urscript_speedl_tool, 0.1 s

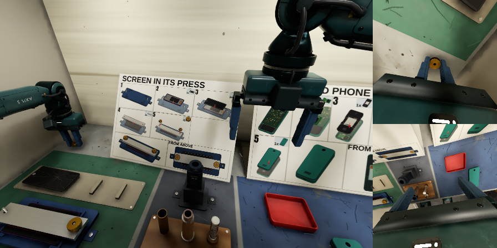R 154 189 266, 0 100 0, 98 0 -18, 110. L -428 390 503, 0 100 1, -100 0 -1, 26. Base. Camera 415, 0 52 85, 100 0 0

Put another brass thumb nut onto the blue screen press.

speedl(in_tool([0.000, 0.000, 0.000, 0.00, 0.00, 0.00]), a=5) # right
rq_move(0) # right
speedl(in_tool([0.039, -0.024, -0.094, -0.02, -0.01, -1.74]), a=5) # left
rq_move(219) # left
set_base([0.000, 0.000, 0.00])
